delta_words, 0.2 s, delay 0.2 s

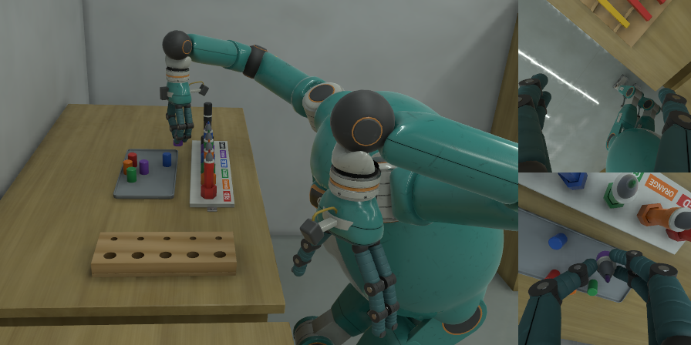R -183 529 1406, 1 100 -3, 53 -3 -85, 15, tips 0 -17 145, 12 14 146, -12 17 146. L 128 439 618, 0 100 0, -65 0 76, 126, tips 0 75 145, 12 -74 147, -12 -74 147. Base. Camera 653, 2 40 91, 100 -5 0

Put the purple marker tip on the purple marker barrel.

R right 35 up 47 away 71 ccw 38 tipright 1 close 15t500511496i500492497m500490497 L right 0 B500500500
